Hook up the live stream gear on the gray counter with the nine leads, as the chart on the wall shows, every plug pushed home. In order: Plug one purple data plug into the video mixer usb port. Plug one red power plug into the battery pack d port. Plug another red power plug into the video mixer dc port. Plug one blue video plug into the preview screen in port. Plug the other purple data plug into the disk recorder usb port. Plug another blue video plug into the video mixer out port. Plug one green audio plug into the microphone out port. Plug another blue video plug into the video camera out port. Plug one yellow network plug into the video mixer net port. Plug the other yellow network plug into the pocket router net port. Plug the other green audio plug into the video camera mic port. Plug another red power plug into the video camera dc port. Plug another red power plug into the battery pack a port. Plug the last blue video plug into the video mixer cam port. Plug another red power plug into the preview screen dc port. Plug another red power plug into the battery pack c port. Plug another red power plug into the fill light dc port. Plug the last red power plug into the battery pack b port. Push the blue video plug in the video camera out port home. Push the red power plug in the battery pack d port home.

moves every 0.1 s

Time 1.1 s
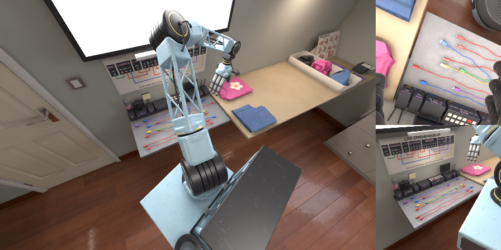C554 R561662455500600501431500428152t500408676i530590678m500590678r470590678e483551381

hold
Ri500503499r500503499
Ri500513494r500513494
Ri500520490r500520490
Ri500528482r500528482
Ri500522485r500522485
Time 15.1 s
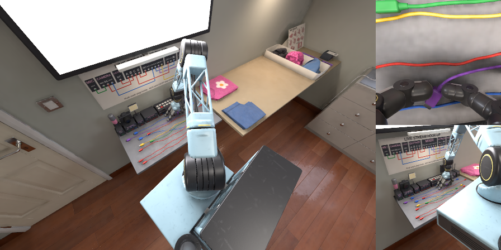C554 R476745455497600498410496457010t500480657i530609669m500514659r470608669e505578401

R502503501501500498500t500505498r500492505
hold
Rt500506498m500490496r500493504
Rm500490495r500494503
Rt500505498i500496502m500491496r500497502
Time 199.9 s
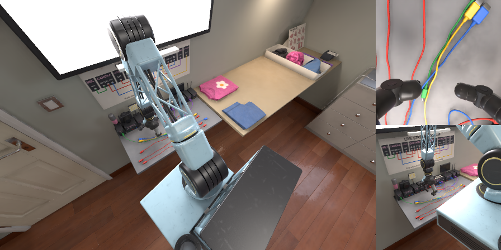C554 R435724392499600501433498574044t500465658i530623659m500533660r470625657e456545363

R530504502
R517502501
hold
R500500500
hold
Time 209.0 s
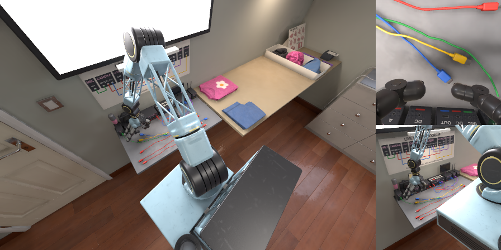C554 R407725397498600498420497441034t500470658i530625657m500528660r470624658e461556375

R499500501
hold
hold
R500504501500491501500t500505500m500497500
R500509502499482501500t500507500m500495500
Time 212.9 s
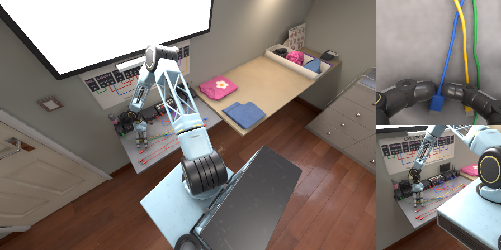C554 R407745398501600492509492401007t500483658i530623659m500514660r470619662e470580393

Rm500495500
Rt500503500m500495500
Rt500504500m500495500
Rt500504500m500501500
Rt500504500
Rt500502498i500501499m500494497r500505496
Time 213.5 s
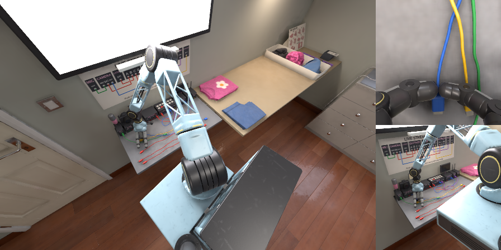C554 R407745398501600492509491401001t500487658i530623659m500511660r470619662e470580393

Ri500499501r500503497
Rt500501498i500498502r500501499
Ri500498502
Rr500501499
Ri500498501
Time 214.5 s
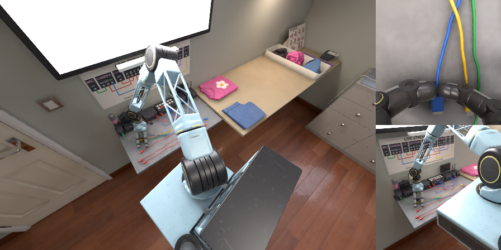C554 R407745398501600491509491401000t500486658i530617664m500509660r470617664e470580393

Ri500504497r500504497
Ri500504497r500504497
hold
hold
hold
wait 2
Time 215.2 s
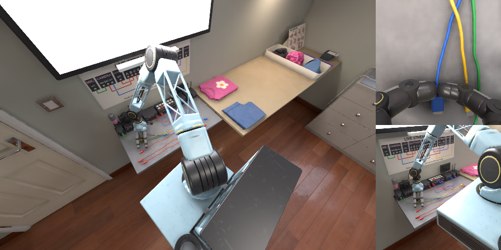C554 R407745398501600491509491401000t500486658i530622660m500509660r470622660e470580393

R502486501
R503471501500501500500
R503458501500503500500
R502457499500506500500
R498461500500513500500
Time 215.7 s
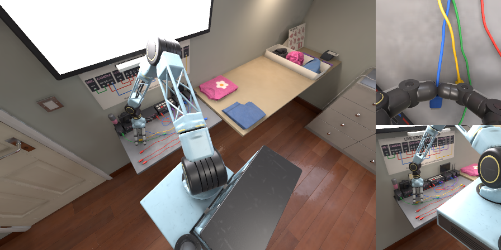C554 R408731398500600492505492400000t500486658i530622660m500508660r470622659e475569390

R495468499500520501500i500504496r500504496
R489477501500525501500
R484486503501527501500i500504496
R482500505501528501500
R484512505501528500500
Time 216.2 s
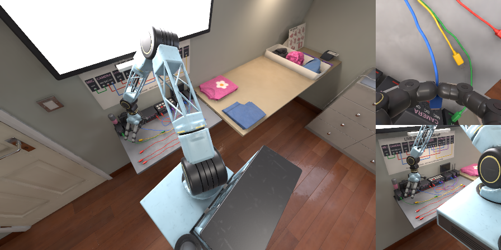C554 R402721399495600494464493407000t500486658i530626656m500508660r470626656e471560383

R487521506501528500500
R489523506502527501500
R492525506502525501500
R494524506502521500500
R495525505502514500500
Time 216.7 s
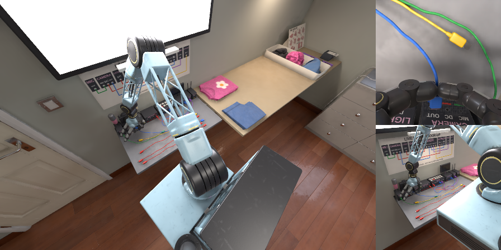C554 R397733402493600499427494432000t500486658i530626655m500508660r470626656e458566380

R496523505502507500500
R498515503501503500500
hold
hold
hold
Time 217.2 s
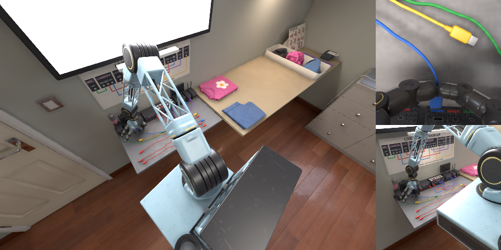C554 R396739404493600500422495438000t500486658i530626655m500508660r470626656e453570380

hold
R496500502505500504500
R492499503509500507500
R490498504508500506500
R493499506
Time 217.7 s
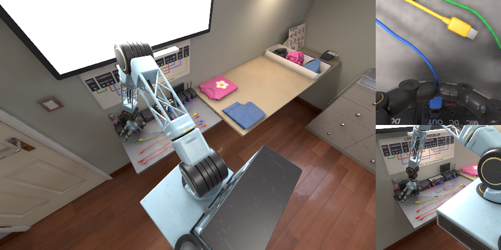C554 R393739405486599508422495437000t500486658i530626655m500508660r470626656e448567375

R497500507
hold
hold
hold
hold
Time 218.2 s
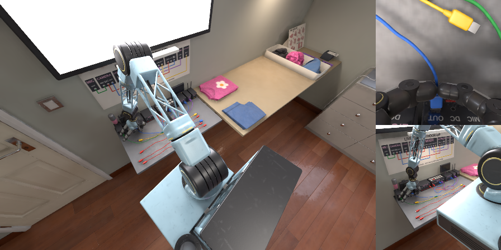C554 R393739406486599509422495437000t500486658i530626655m500508660r470626656e447568375

R497500501
R495500503
R493500504
R492499505
R492499505
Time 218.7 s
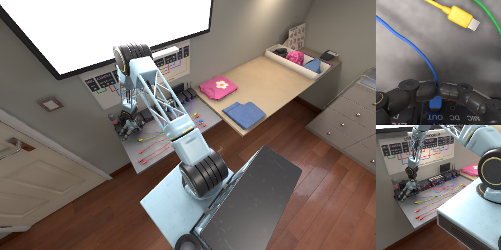C554 R391739407486599509422495438000t500486658i530626655m500508660r470626656e447568375

R493499506
R493500507
R493500506
R494499506
R493499507
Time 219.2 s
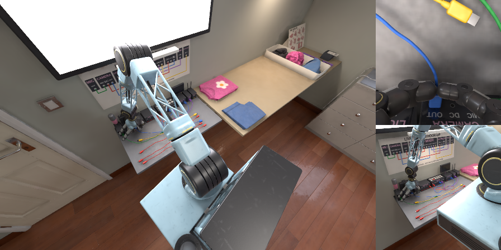C554 R390739408486599509422495438000t500486658i530626655m500508659r470626656e447569376

hold
hold
R496499504
R498499501
R500499499
R501499498
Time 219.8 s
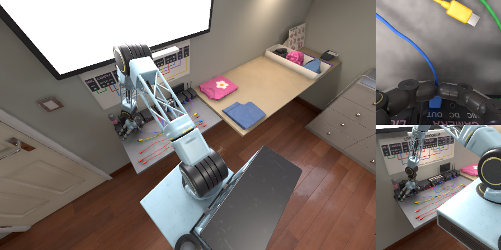C554 R391739407486599510422495438000t500486658i530626655m500508660r470626656e447568375

hold
hold
hold
R500499499
hold
R500499498
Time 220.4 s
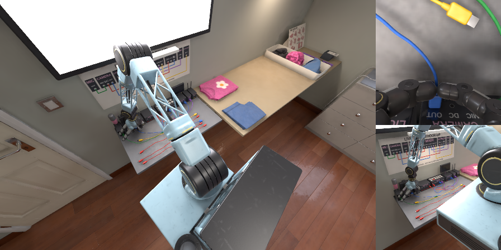C554 R391739407486599509422495437000t500486658i530626655m500508660r470626656e447568375

hold
hold
R500499499
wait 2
Rt500499500i500499501m500507501r500499501
Rt500495500m500512501
R501499499t500494500m500513501
Ri500499501m500506500
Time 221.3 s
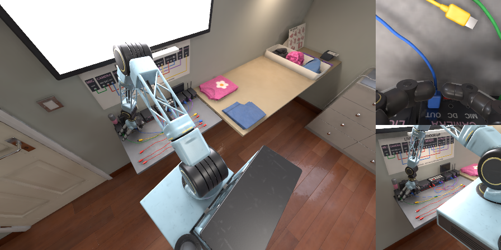C554 R391738406486599509422495437011t500482658i530625656m500517660r470625656e447568375

Rt500498500m500501500
R500500500m500498500
hold
R500499499
R501496498
R502491497
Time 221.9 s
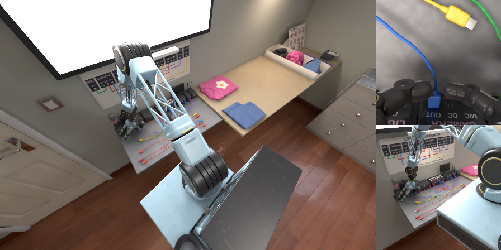C554 R391738406486599509422495437013t500480658i530625657m500517660r470625656e447567374

R503486496
R504481495
R504483495499500500500
hold
hold
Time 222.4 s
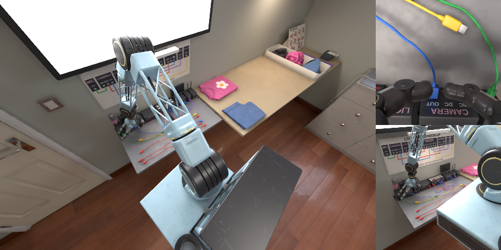C554 R393731404486599509422494437013t500480658i530625657m500517660r470625656e451561373

hold
hold
hold
hold
R500500501
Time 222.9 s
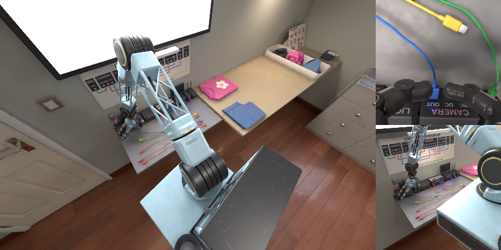C554 R393731404486599508422494437013t500480658i530625657m500517660r470625656e451561373

R500500501
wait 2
R500500500
hold
R501499500500499500500t500499500m500502500
R504496496500493500500t500497500m500503500
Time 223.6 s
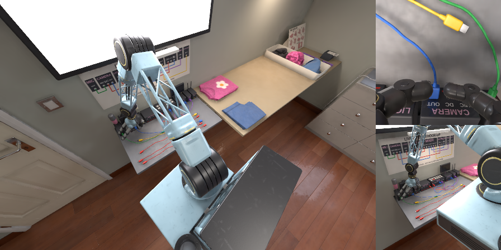C554 R393731404486599508423494436014t500480658i530625657m500518660r470625656e451561373

R507492491499486499500
R509490489498477499500
R509491490497471498500
R509494491497466498500
R508495491497464498500
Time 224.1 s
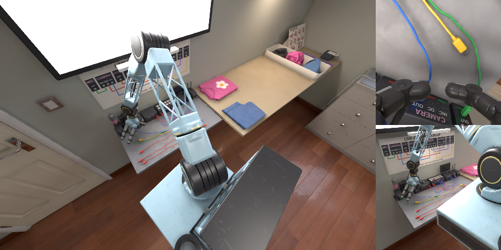C554 R397727399487599499460494409019t500477658i530625657m500520660r470625656e464561381

R508495491498464497500
R508495491498464497500
R507496490498464497500
R508497491498464497500
R508497491499465496500
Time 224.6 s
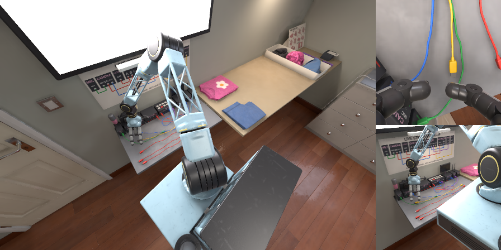C555 R402725394496600492522493403019t500477658i530625657m500520660r470625656e476567389

R508499490500466496500
R508499490501468497500
R509500490501472498500
R509500489501478498500
R509501489500485498500
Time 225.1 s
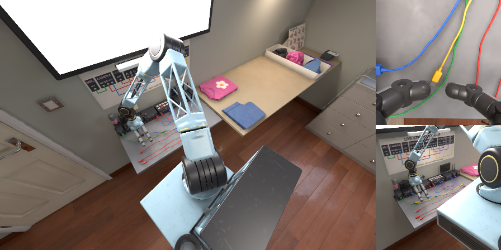C554 R406725389505600494565492424019t500477658i530625657m500520660r470625656e478568390

R506501492500492499500
hold
hold
hold
R500517499500501499500
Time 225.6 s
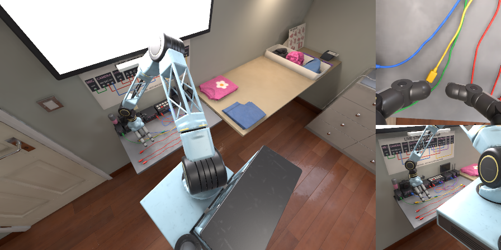C554 R407725388506600494568492427019t500477658i530625657m500520660r470625656e478568390

R501534498500502499500
R501544498
R501538499500502500500
R500522499
R500509500
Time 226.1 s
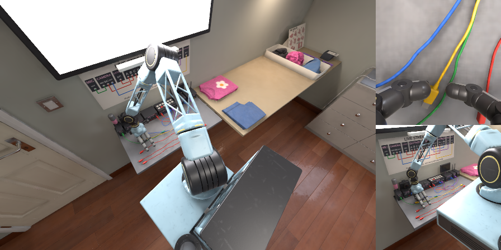C555 R408742387506600493566491425019t500477658i530625657m500520660r470625656e471579393

R500500500
hold
hold
R500501500
R500503500
R500505499500499501500e501505502
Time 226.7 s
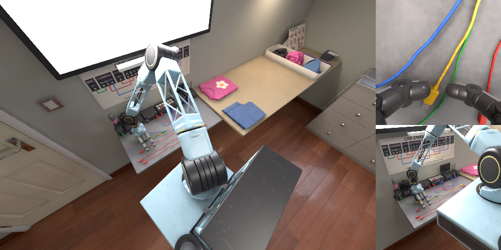C554 R408742387506600493566491425019t500477658i530625657m500520660r470625656e470580393

R500506499e500505502
R501506499e499505502
R500506500e497505501
R500506500e498504501
Re499502500
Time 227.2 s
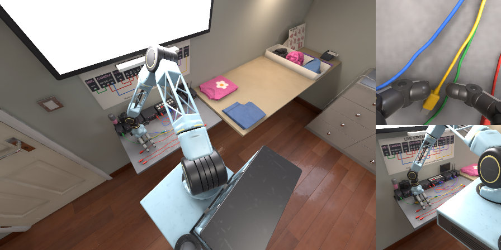C554 R408745387505600493566492426019t500478657i530625657m500520660r470625656e470582394

R500499500
hold
R500500500m500501500
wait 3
Rt500503500m500497500
Rt500505500m500495500
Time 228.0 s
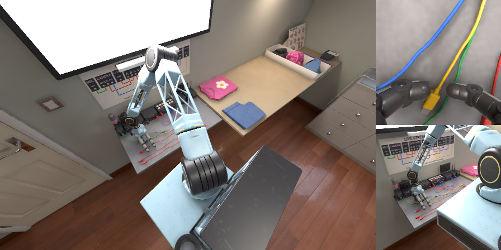C554 R407745387505600493566492426019t500478658i530625657m500520660r470625656e470582394

Rm500495500
Rt500504500m500495500
Rt500499500m500498499r500499501
Rt500502499i500496503m500495498r500496504
Rt500504498i500493506m500492496r500493506
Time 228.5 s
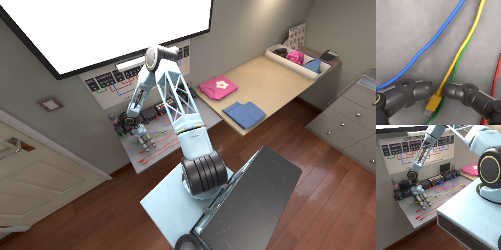C554 R408745387505600493566491426009t500482658i530624657m500515660r470624657e470582394

Rt500506497i500493506m500491495r500493506
Ri500492506m500493497r500492506
Rt500499501i500505495m500505503r500505495
Rt500498502m500507504r500507494
Rt500497503i500508494m500508505
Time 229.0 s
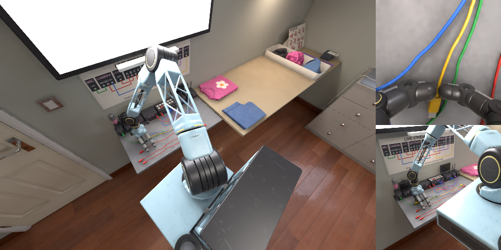C554 R407745387505600493566491426003t500485657i530621660m500512659r470621660e470582394

Rt500499502i500503498m500503502
Rt500500501i500501499
Rt500502500m500498499
Rt500505500m500495499
R500501499m500494499
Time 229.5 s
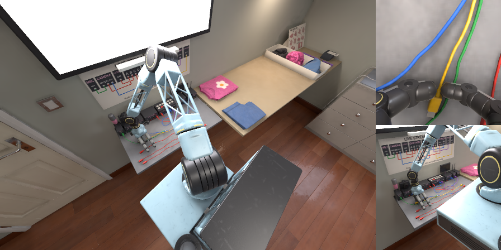C554 R407745387505600493566492426003t500486658i530624657m500512660r470625657e470582394

R499501499t500505500m500494500
R499501499t500504500m500495500
R499501499t500499500m500494500
R499501499t500502498i500500501m500494496r500499501
R498501498t500503498i500498502m500493496r500495504
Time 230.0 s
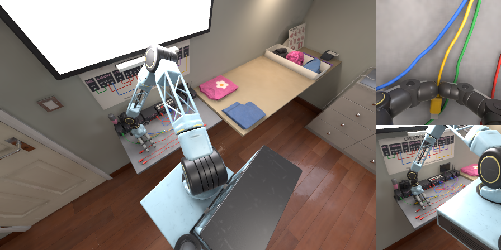C554 R407745387505600494566492426000t500488658i530625656m500509661r470624657e469582394

Ri500496504r500493505
Ri500493506r500493505
R499501499i500493506r500495504
hold
hold
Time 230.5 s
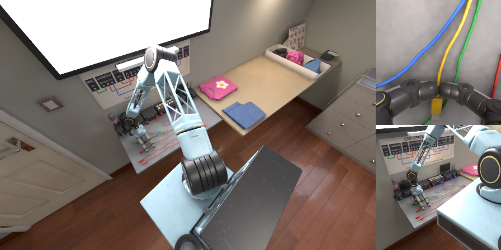C554 R406745386505600494566492426000t500488658i530617664m500509661r470616664e469582393

hold
R506487505r500499501
R513474511
R523464519500504500500
R531465523500509500500
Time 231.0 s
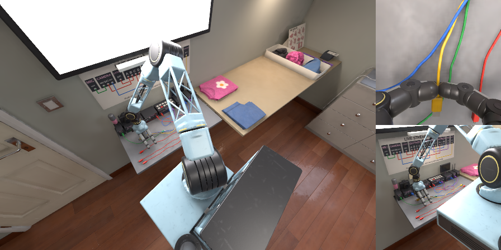C554 R413735391505600494564492423000t500488658i530616664m500509661r470615665e476575393

R537470527500516501500
R542476529500522501500
R543483530500527501500
R542488530500530501500
R539493530501530501500e532488499
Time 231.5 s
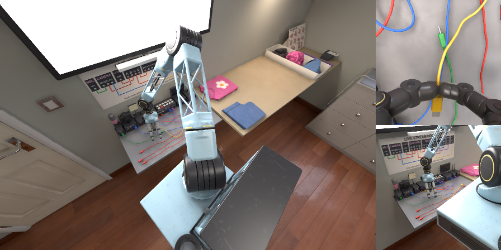C554 R433725406500600493526493404000t500488658i530616664m500509661r470615665e495562392

R539495530501530500500
R537497530501530500500
R535499530501530501500
R534501531501529501500
R535502533502529500500
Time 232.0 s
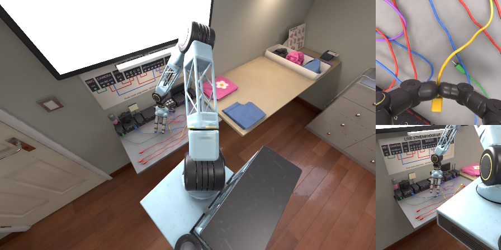C554 R451725421496600496475495403000t500488658i530616664m500509661r470615665e507559391

R534503535502530500500
R534504536502530500500
R534505539502529500500
R534507541502526500500
R531511542502522500500
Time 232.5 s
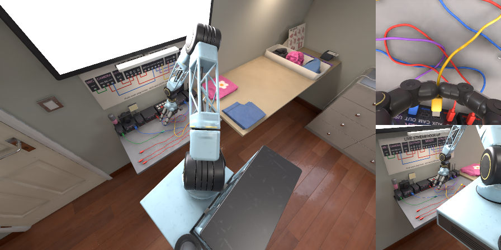C554 R468727441494600501432497427000t500488658i530616664m500509661r470615665e514561392

R527514542501517500500
R522518540501509499500
R517520537
R510521530501500500500
R505519523
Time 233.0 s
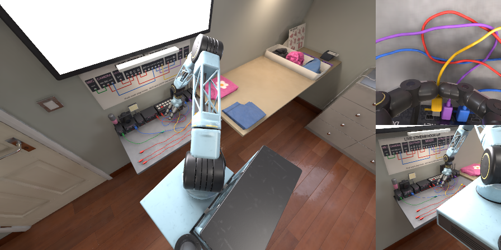C555 R477737459495600502423497436000t500488658i530616664m500509661r470615665e520575399

R502512513
hold
Ri500499500r500499501
Ri500498501r500497502
Ri500497502r500496503
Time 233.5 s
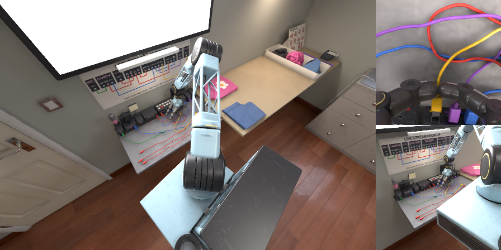C554 R478739461495600503423498436000t500488658i530614665m500509661r470613666e520578400

R499500501i500495503
R497501503501501498500i500495504r500496502
R494501506i500496503
R492501508i500497502r500498501
R495500506i500498501r500499501
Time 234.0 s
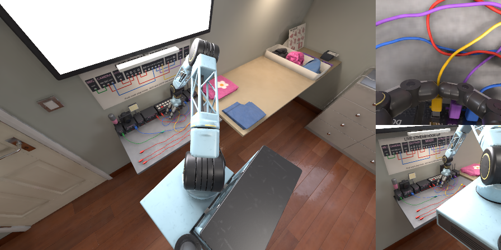C554 R476739464497600503423500436000t500488658i530609669m500509661r470609669e517579401

hold
R499499501
hold
Ri500502499r500501499
R499500501i500503498r500503498
